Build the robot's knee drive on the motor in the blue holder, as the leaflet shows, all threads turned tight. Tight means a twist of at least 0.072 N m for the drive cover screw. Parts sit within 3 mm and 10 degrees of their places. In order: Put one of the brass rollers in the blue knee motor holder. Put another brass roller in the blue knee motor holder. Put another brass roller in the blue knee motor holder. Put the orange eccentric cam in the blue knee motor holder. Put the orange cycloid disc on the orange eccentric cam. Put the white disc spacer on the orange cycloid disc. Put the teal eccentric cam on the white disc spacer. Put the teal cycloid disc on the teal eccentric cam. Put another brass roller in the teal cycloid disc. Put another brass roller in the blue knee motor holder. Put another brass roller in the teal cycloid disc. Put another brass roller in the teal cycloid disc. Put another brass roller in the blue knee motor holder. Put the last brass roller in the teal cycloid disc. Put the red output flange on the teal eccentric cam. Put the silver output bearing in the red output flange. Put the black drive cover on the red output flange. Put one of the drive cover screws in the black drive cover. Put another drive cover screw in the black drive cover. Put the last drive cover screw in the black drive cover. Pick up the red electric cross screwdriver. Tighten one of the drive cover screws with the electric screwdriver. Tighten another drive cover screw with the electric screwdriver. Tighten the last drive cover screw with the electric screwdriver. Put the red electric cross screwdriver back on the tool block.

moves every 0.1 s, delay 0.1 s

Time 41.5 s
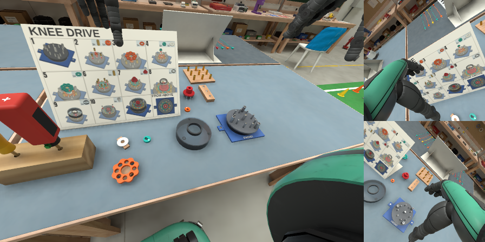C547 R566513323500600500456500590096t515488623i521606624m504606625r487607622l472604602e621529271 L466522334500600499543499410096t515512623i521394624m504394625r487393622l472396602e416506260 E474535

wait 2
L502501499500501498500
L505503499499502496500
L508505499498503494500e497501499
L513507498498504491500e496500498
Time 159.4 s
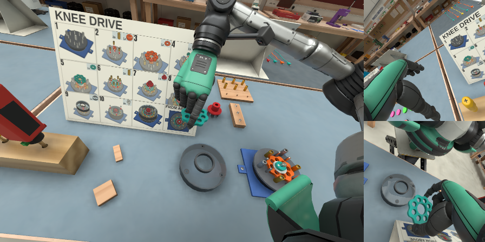C549 R514558310501600499467500406046t515505624i515587625m506545563r490542556l478542551e594525307 L396513296498598517509518402096t515512623i521394624m504394625r487393622l472396602e380517197 E474535

B497497502
B492492505
B486487508
B480481511
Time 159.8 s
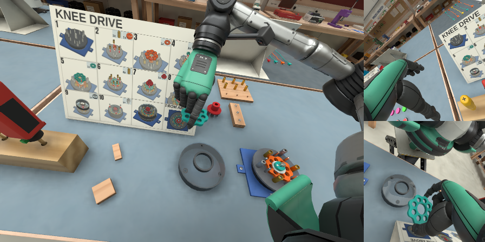C549 R514558310501600499467500406046t515505624i515587625m506545563r490542556l478542551e594525306 L396513296498598517509517402096t515512623i521394624m504394625r487393622l472396602e380517197 E474535

B475476514
R502499499 B471472517
B467468519
B464464521
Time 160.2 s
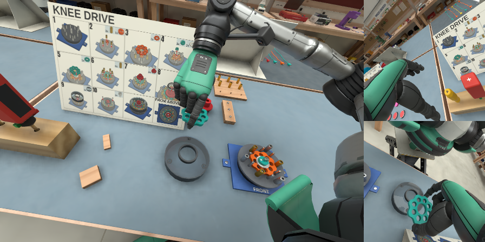C549 R514558310501600499467500406046t515505624i515587625m506545563r490542556l478542551e593525307 L396513296498598517509517402096t515512623i521394624m504394625r487393622l472396602e378517199 E474535

B461462523
B459460524
B459459525
B459459525
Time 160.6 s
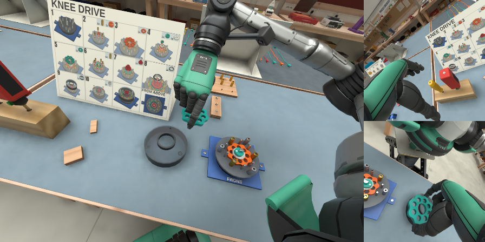C549 R514558310501600500467500406046t515505624i515587625m506545563r490542556l478542551e594525307 L396513296498598518509518402096t515512623i521394624m504394625r487393622l472396602e380517198 E474535

B459460524
B460461523
B463463522
B466466520
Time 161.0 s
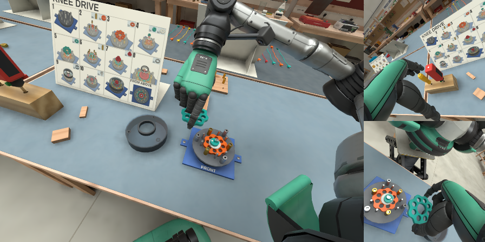C549 R514558310501600500467500406046t515505624i515587625m506545563r490542556l478542551e592525307 L396512296498598518509518402096t515512623i521394624m504394625r487393622l472396602e377518200 E474535

B470471517
B474475515
B479480512
B484485509
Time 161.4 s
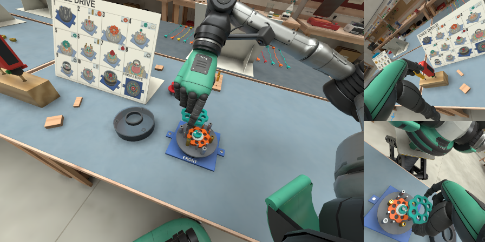C549 R514558310501600500467500406046t515505624i515587625m506545563r490542556l478542551e593525307 L396512296498598518509518402096t515512623i521394624m504394625r487393622l472396602e378517198 E474535

B490491506
hold
hold
hold
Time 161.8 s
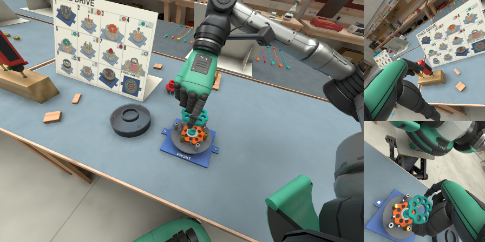C549 R514558310501600499467500406046t515505624i515587625m506545563r490542556l478542551e594525307 L396513296498598518509518402096t515512623i521394624m504394625r487393622l472396602e380517197 E474535

hold
hold
hold
hold
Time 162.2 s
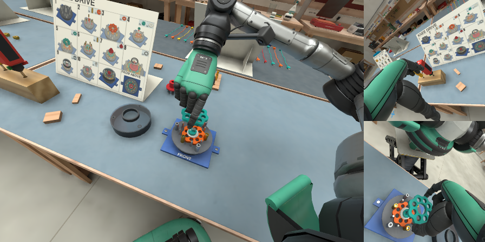C549 R514558310501600499467500406046t515505624i515587625m506545563r490542556l478542551e594525307 L396513296498598517509518402096t515512623i521394624m504394625r487393622l472396602e379517197 E474535

hold
R500498500 L500498499
Re500504501 Le499503503
Re499509503 L501498499e499508507
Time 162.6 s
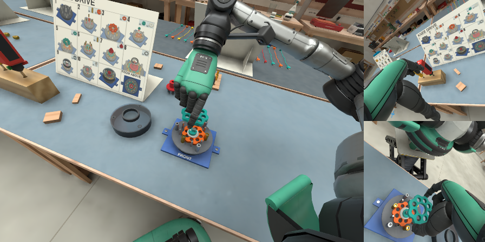C549 R514557310501600500467500406046t515505624i515587625m506545563r490542556l478542551e594526307 L397512296498598518509518402096t515512623i521394624m504394625r487393622l472396602e380517198 E474535

Re499513505 Le498512510
R500499500e498516506 Le498514513
Re497518506 Le499514514
Re497517507 Le498514514
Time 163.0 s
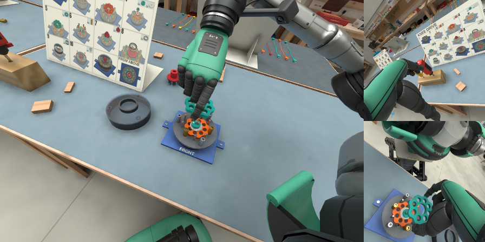C551 R517547306501600499466500406046t515505624i515587625m506545563r490542556l478542551e596522304 L399502292498598517508517402096t515512623i521394624m504394625r487393622l472396602e381513199 E474535

R501499499e496516507 L501499499e498514514
R500500500e497515506 L500500500e499512512
R500501500e497510505 L500500500e499508508
Re498506503 L500501500e499506505
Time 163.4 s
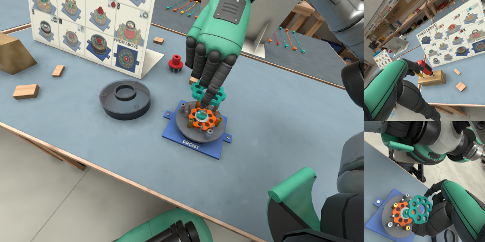C553 R519538302501600499466500406046t515505624i515587625m506545563r490542556l478542551e596519302 L401493289498598517508517402096t515512623i521394624m504394625r487393622l472396602e382509201 E474535

hold
hold
R500500500 L500500499
hold
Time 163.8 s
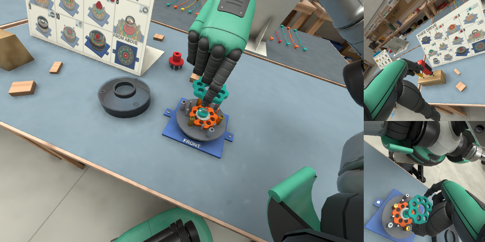C553 R519538301501600499466500406046t515505624i515587625m506545563r490542556l478542551e596519302 L401493289498598518508518402096t515512623i521394624m504394625r487393622l472396602e382509201 E474535

hold
R502513500
R503525500
R503528501
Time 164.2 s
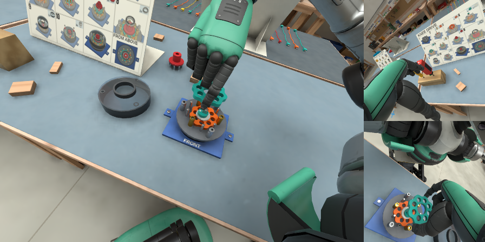C553 R520543302501600499466500406046t515505624i515587625m506545563r490542556l478542551e598521301 L401493289498598518508518402096t515512623i521394624m504394625r487393622l472396602e382509201 E474535

R503524501
R501515500
hold
hold
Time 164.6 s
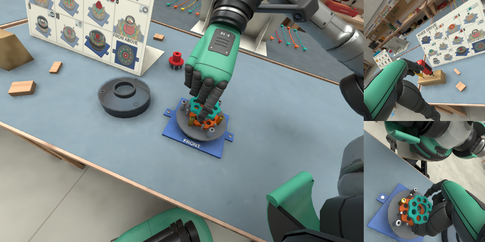C553 R520550302501600499466500406046t515505624i515587625m506545563r490542556l478542551e599523300 L401493289498598517508518402096t515512623i521394624m504394625r487393622l472396602e382509201 E474535

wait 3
R501500500
hold
R501500500
hold
hold
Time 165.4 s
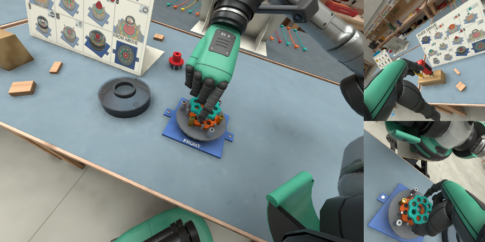C553 R521550302501600499466500406046t515505624i515587625m506545563r490542556l478542551e600523300 L401493289498598517508518402096t515512623i521394624m504394625r487393622l472396602e382509201 E474535

R501501499500501500500
R502502498
R501502499500501500500
R500503500
R500505500
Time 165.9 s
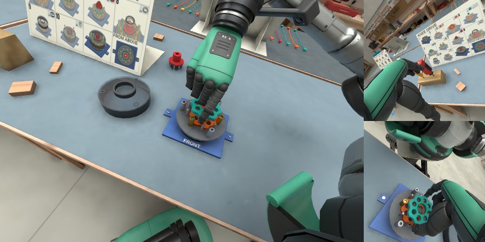C553 R521551302501600499464500407046t515505624i515587625m506545563r490542556l478542551e601524299 L401493289498598517508518402096t515512623i521394624m504394625r487393622l472396602e382509201 E474535

R500506499
hold
hold
hold
